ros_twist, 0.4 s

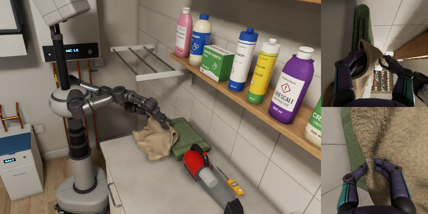R 457 -433 94, 53 -31 -79, -83 1 -56, 7, tips 0 -13 97, 8 5 96, -8 4 96. L 444 -248 70, 63 -78 -4, -6 -10 99, 37, tips 0 24 96, 8 -24 97, -8 -24 97. Camera -66 -1328 843, 40 76 -51, 90 -43 6

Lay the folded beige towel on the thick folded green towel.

right_twist: {linear: {x: 0.000, y: 0.002, z: -0.001}, angular: {x: 0.00, y: 0.00, z: 0.00}}
right_gripper: {position: 0.001}
right_thumb: {thumb_x: 0.000, thumb_y: 0.000, thumb_z: 0.000}
right_index: {index_x: 0.000, index_y: 0.000, index_z: 0.000}
right_middle: {middle_x: 0.000, middle_y: 0.000, middle_z: 0.000}
left_twist: {linear: {x: -0.048, y: 0.085, z: -0.026}, angular: {x: 0.00, y: 0.00, z: 0.00}}
left_gripper: {position: 0.036}
left_thumb: {thumb_x: 0.000, thumb_y: 0.000, thumb_z: 0.000}
left_index: {index_x: 0.000, index_y: 0.000, index_z: 0.000}
left_middle: {middle_x: 0.000, middle_y: 0.000, middle_z: 0.000}
